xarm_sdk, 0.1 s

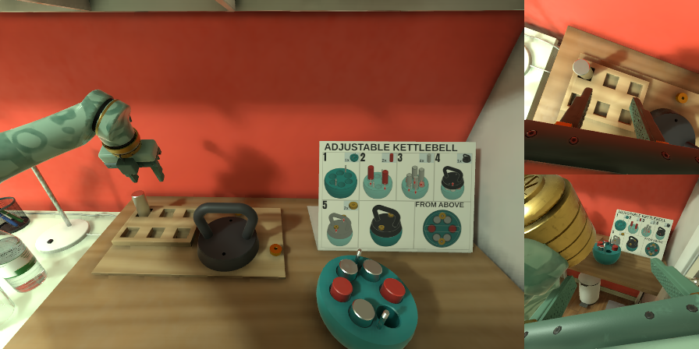R 107 -347 282, 80 57 -19, 59 -72 35, 110. L 541 500 191, 37 20 -91, 45 -89 -1, 56. Base. Head 22 31. Camera 190 33 501, 79 32 -52, 37 -93 0
right.set_servo_cartesian([107.3, -346.6, 282.1, 118.0, -66.4, 99.3])
right.set_gripper_position(850)
left.set_servo_cartesian([540.9, 500.3, 191.5, -179.4, -25.1, 26.8])
left.set_gripper_position(434)
base.move(0.0, 0.0, 0.0)
head.move(21.8, 31.2)

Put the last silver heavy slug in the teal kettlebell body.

right.set_servo_cartesian([107.3, -346.5, 282.1, 118.0, -66.4, 99.3])
left.set_servo_cartesian([548.1, 547.8, 175.0, -179.5, -25.6, 33.8])
